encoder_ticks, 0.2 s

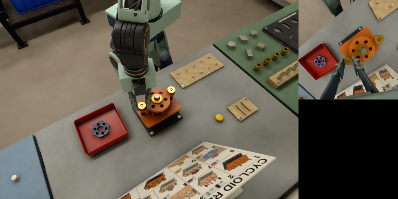R joints 29 24 -23 119 14 39 155, 306 -310 133, 0 0 -100, 59 80 0, 27. Torso joints 422. Base. Camera 566 -515 682, -39 36 -85, 73 69 -4
2373,2323,1786,3401,2213,2495,3816,27,422,0,0,2048

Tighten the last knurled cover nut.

2390,2318,1810,3401,2197,2490,3722,38,422,0,0,2048
